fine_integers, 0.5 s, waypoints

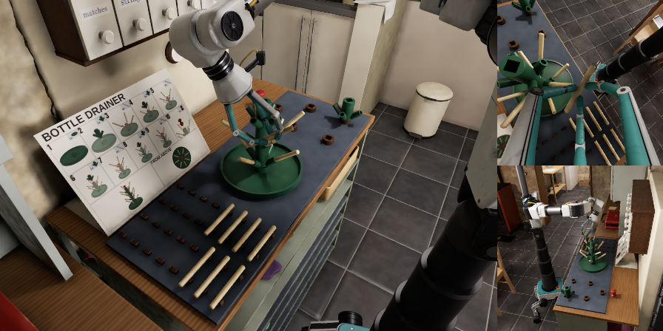R 432 -166 241, -48 -20 -85, -19 97 -12, 19, tips 0 -12 200, 15 8 199, -15 9 199. Camera 333 480 723, 17 -73 -66, -97 -23 0
43154,-16571,24149,2081,-26048,2248,1883,0,-1246,19968,1548,798,19935,-1532,861,19908

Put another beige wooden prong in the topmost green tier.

38202,-24862,28428,-3102,-23218,648,435,0,-598,19756,1370,307,19812,-1356,419,19803
